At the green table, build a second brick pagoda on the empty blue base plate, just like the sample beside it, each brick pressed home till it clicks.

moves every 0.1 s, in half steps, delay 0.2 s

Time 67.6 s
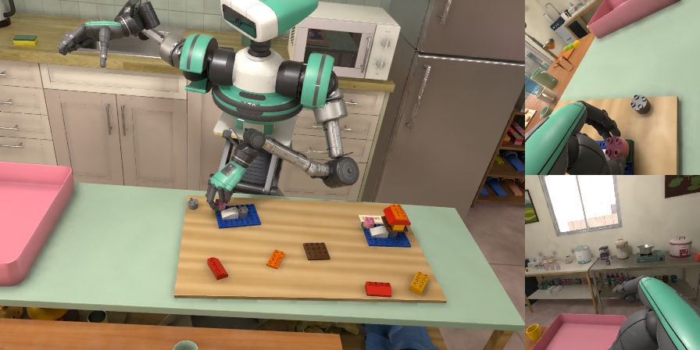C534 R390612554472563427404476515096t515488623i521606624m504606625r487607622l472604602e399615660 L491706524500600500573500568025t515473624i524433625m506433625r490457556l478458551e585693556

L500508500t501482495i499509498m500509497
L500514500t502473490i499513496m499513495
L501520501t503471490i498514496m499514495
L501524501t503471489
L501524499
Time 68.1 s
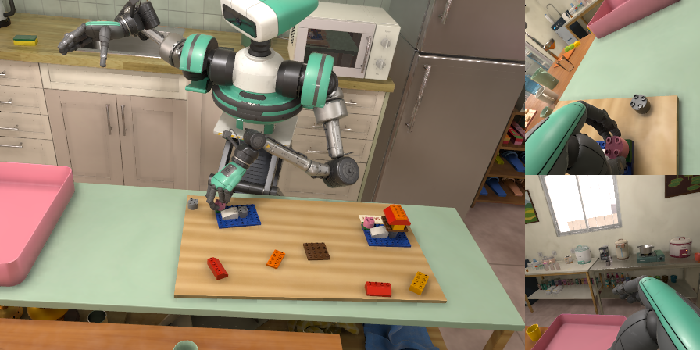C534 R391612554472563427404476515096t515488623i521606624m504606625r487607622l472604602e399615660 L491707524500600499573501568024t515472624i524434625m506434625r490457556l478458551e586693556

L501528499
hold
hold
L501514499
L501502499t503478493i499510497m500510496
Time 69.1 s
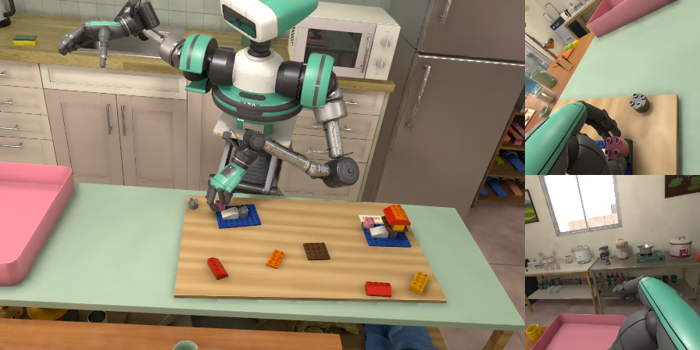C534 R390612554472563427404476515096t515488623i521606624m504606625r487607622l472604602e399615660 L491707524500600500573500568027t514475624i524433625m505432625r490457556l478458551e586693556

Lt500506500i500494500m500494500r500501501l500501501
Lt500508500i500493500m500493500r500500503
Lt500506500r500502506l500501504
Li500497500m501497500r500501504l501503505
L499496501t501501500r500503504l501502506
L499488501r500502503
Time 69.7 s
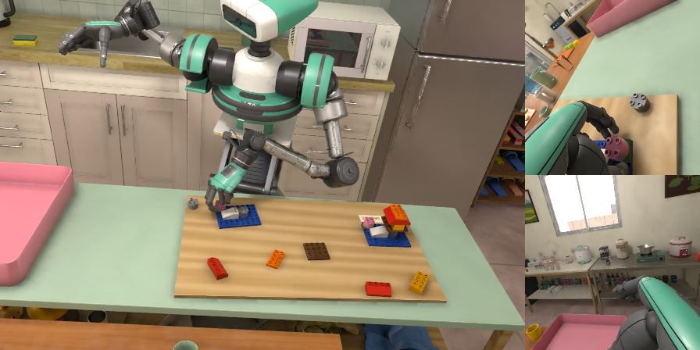C534 R390612554472563427404476515096t515488623i521606624m504606625r487607622l472604602e399615660 L491707524500600500573500568042t514482624i523425625m505425625r490458559l478459553e586693556

L491478502497500503500r500501503
L477468504495496507500l501500502
L457466509492494509500
L436472512492492509500r500499501l500500501
L426484512497490505500
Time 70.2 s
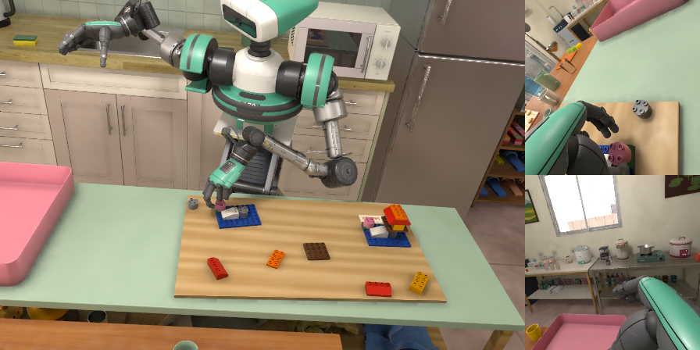C534 R390612554472563427404476515096t515488623i521606624m504606625r487607622l472604602e399615660 L488703524498600498572503569044t515483624i523424625m506424625r490461565l479461559e583693555

L431498510504490496500e425492481
L447510507510492491500e441480475
L469514504508496491500e466480479
L486512502503498495500e487488488
hold
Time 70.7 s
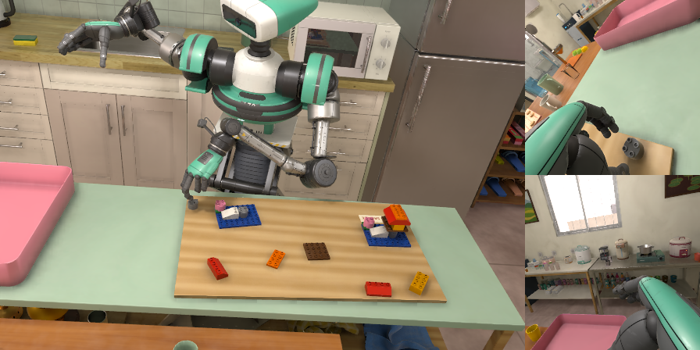C534 R390612554472563427404476515096t515488623i521606624m504606625r487607622l472604602e399615660 L471700527498600498567503575044t515483624i523424625m506424625r490460566l478461560e565692551

L500502500
hold
hold
L501514501
L500526503
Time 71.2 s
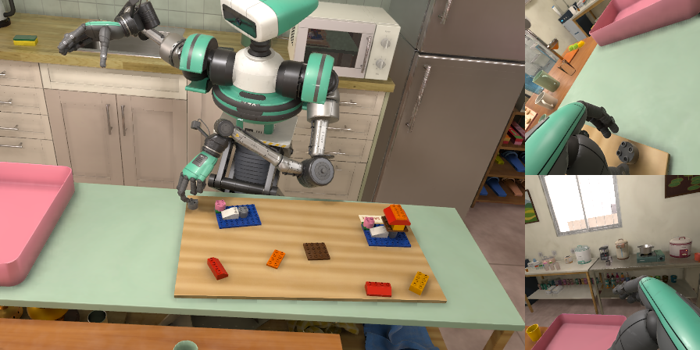C534 R390612554472563427404476515096t515488623i521606624m504606625r487607622l472604602e399615660 L470702527500600500566500575044t515483624i523424625m506424625r490460566l478461560e564690549

L501532501
L500528500t500498500i500502500m500502500
L500520500t500495500i500504500m500504500
L500512500i500504500m500504500
Li500504500m500504500
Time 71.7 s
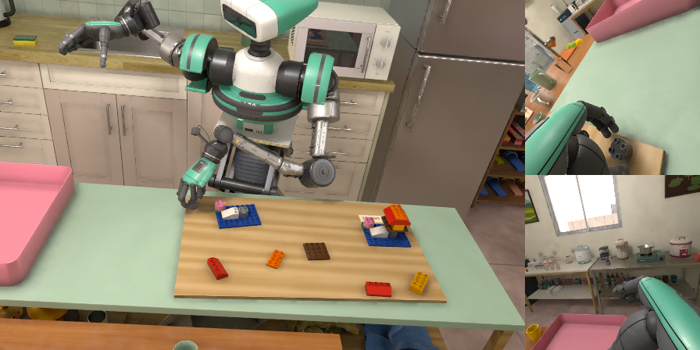C534 R390612554472563427404476515096t515488623i521606624m504606625r487607622l472604602e399615661 L470708527500600500566500575044t515483624i523424625m506424625r490460566l478461560e565692551

Lt500497500i500504500m500504500
L500500500i500504500m500504500
Lt500497500i500504500m500504500
Lt500497500i500504500m500504500
Lt500497500i500504500m500504500
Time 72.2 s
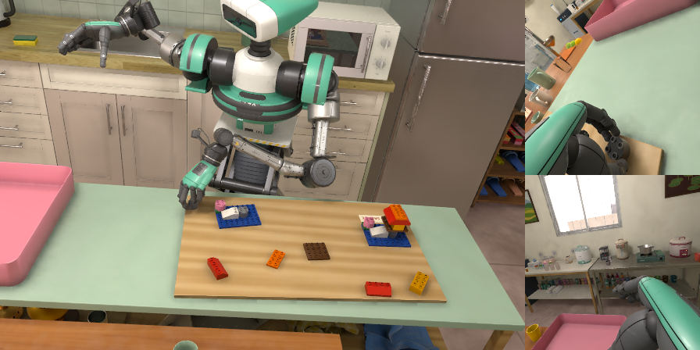C534 R390612554472563427404476515096t515488623i521606624m504606625r487607622l472604602e399615661 L470710527500600500566500575030t515477624i523432625m506431625r490460566l478461560e566692552

Lt500501500i500499500m500499500
Lt500494499i500502499m500502499l501500499
L501498501t501488497i499505498m500504498r500500497l501500497
L503488500t501485496i499507498m500507497
L507476499500498503500t501486497r500500497l501500497
L519462497494494508500i499508498m499507498r500500497l501499497
L537454494491488514500
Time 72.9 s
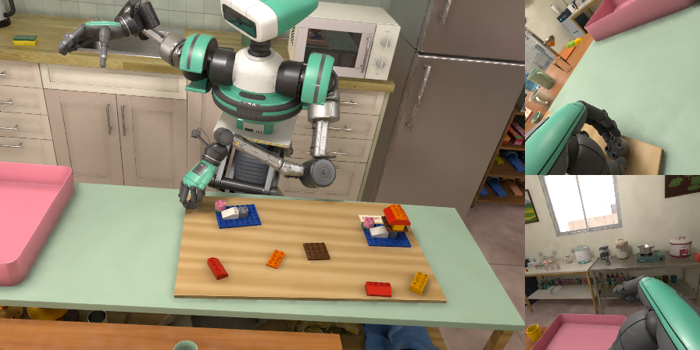C534 R390612554472563427404476515096t515488623i521606624m504606625r487607622l472604602e399615660 L470709527500600500566500575025t515474624i523434625m507434624r490460563l479461557e566692552

L559454491489482515500r500500497l500500498
L576460486489476515500r500499497l500500498
L587470484495472507500e565498510
L590478482501470499500e552492505
L588490479509470492500r500499498l500499498e538492504
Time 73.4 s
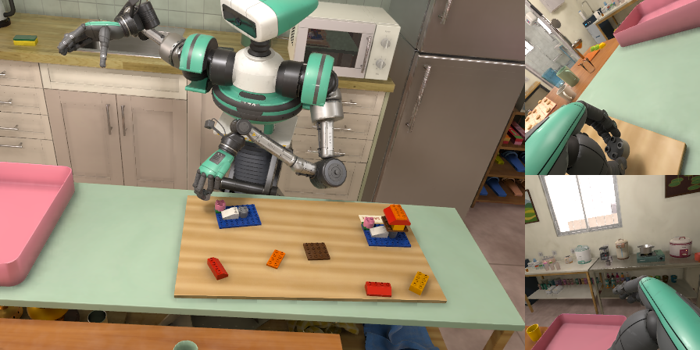C534 R390612554473563427404476515096t515488623i521606624m504606625r487607622l472604602e399615661 L484697524488599490552514584025t515474624i523434625m506434625r490459559l479460553e580693554

L581500479515472487500e527494503
L568512483515476487500e522496504
L552522486511482488500r499499499l500499499
L530524492506490492500
L513518497503494497500
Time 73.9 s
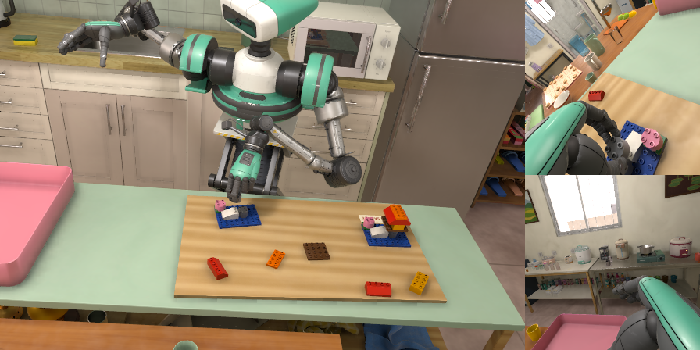C534 R390612554472563427404476515096t515488623i521606624m504606625r487607622l472604602e399615661 L504696520496600497532504595025t515474624i523434625m506434625r490458557l479459551e588691555

L504510499
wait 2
L500500500
hold
L500504500500502500500
L500510503
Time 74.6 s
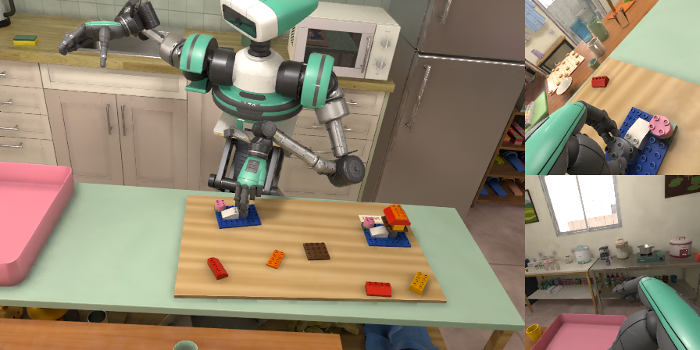C534 R390612554472563427404476515096t515488623i521606624m504606625r487607622l472604602e399615660 L508700519500600500527500596025t515474624i523434625m506434625r490458556l478459551e590692557

L500510503500502500500
L500506500t500486496r500499500
L500506500
L500508500
hold
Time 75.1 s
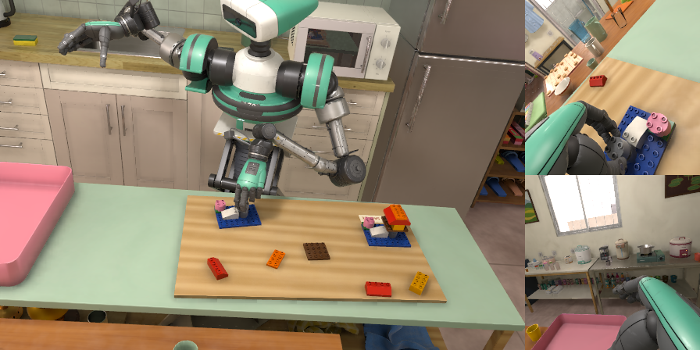C534 R390612554472563427404476515096t515488623i521606624m504606625r487607622l472604602e399615660 L508702519500600500528500596025t515474624i523434625m506434625r490457556l478459551e591692558

hold
hold
L500508500t501483495i499508498m500508497
L500514500t502474491i498513496m500512495
L500518500t502473490
L500522500t502472491i498514496m500512496
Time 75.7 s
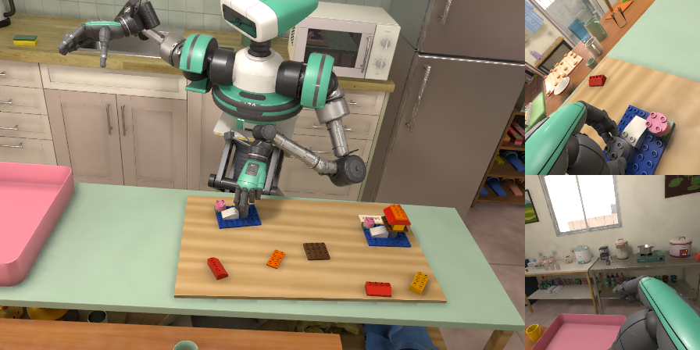C534 R390612554472563427404476515096t515488623i521606624m504606625r487607622l472604602e399615660 L508703519500600500528501596025t515474624i523435625m506434624r490457556l478459551e592692558

L500524500
L500526500t503473491
L501528499
L503526500
L501514501
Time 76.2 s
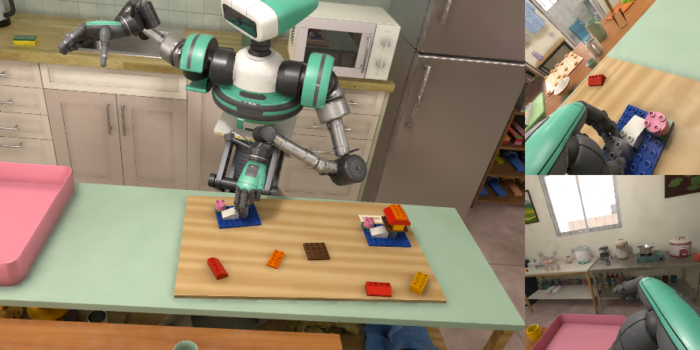C534 R391612554472563427404476515096t515488623i521606624m504606625r487607622l472604602e399615660 L508704519499600498528502596024t514474623i523435625m506435624r490457556l478459551e592692559

L500504500t502479494i499510497m500509497
L500500500t501493499i500504499m500504499
L500498500t500501500i500499500m500500499
Lt500501500m500499500
Lt500501500i499498500m500498500
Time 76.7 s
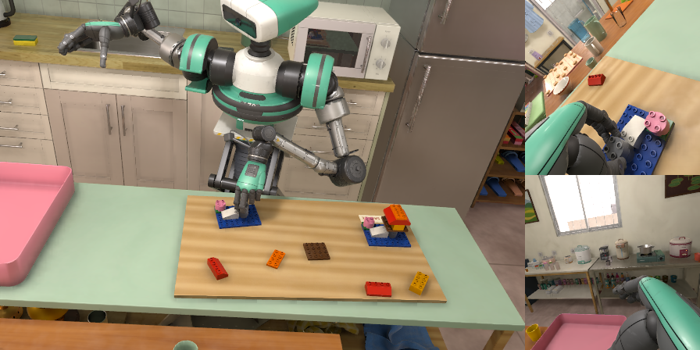C534 R390612554472563427404476515096t515488623i521606624m504606625r487607622l472604602e399615660 L508704519500600500528501596025t515474624i523435625m506435624r490457556l478459551e592692559

Lt500502500i500498500m500498500
Lt500505500i500494500m500494500r500501501l500501501
Lt500507500i500492500m500492500r500500503
Lt500505500m500493501r500502506l500501504
Li500496500r500501503
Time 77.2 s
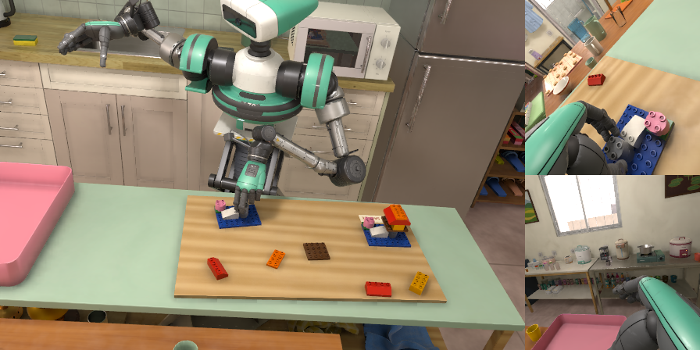C534 R390612554472563427404476515096t515488623i521606624m504606625r487607622l472604602e399615660 L508704519500600500528500596035t515479624i523429625m506429624r490458557l478459551e592692559

L500496500r500503504l501501506
L500488500m501500500r500502504
L500482500l501501504
L501476501
L501478501r500499501
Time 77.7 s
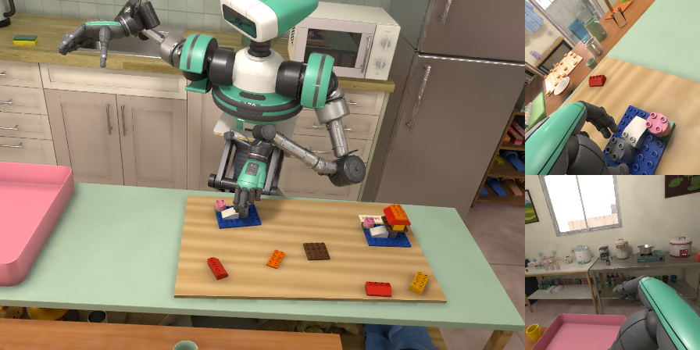C534 R390612554472563427404476515096t515488623i521606624m504606625r487607622l472604602e399615660 L508702519500600500528500596044t514483624i523424625m506424625r490461564l479461558e591692558

L500486500r500499501
hold
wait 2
Lt500502501i500497501m499502499
Lt500510502i498488502m498515491
Lt500520501i495482501m499527474
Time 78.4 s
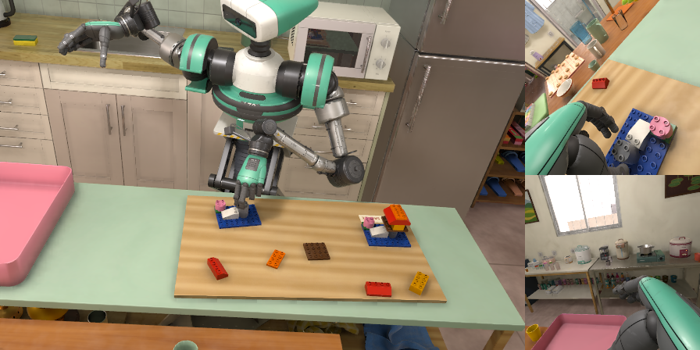C534 R390612554472563427404476515096t515488623i521606624m504606625r487607622l472604602e399615660 L508699519500600500528500596044t514483624i523424625m507424625r490460566l479461559e590692557

Lt501524498i495477498m500528457
Lt501519497i494482497m503516464
Lm501504481
Lm500502493
Lt500501500m500500496
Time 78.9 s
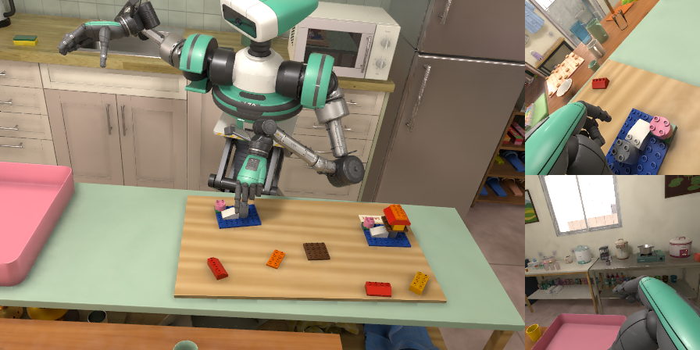C534 R390612554472563427404476515096t515488623i521606624m504606625r487607622l472604602e399615660 L508699519500600500528500596069t515510623i516396624m506457580r490460566l479461559e590692557

hold
Lm500499498
L501500499t500497501i500508502
L509500495499498501500t500492502i500514502
L518502490497496503500t500488501i500516497
L535502480496492504500t500488500i500512493
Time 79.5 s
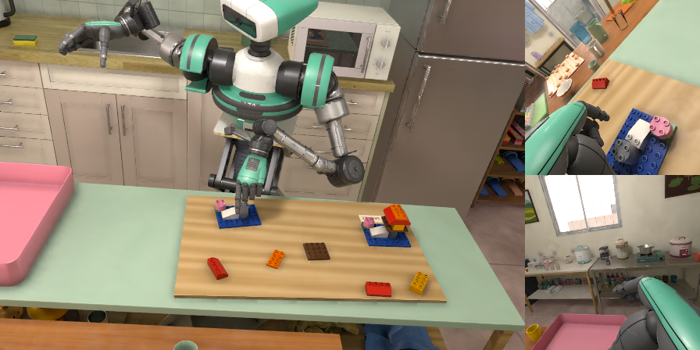C534 R390612554472563427404476515096t515488623i521606624m504606625r487607622l472604602e399615660 L508699519500600500528500596071t515512623i515396624m506456574r490460566l479461559e590692557

L550504469494488508500t500491498e558486523
L568506459491484511500t500491493i500504493e576480534
L581508453488482511500t500494493e582474542
L585510449488482508500t500497493
L585510449490480506500t500498498i500501500
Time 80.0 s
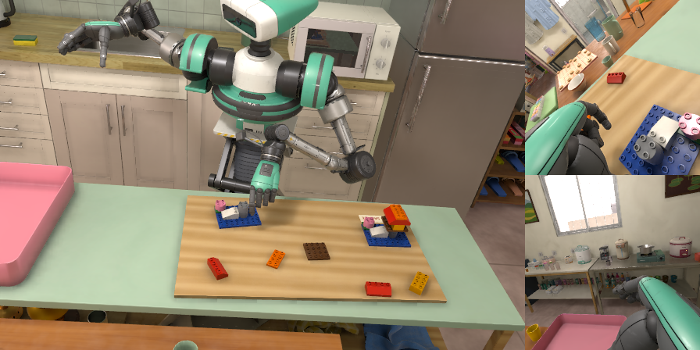C534 R390612554473563427404476515096t515488623i521606624m504606625r487607622l472604602e399615661 L519700512494600494519507598044t516495622i515415618m506456574r490460566l479461559e602689562

L586510446494480505500t498498497i500499500
L584510444500480503500t500499498
L584512444507480502500t500499498i500499500
L583514446513480499500
L574516451517482498500
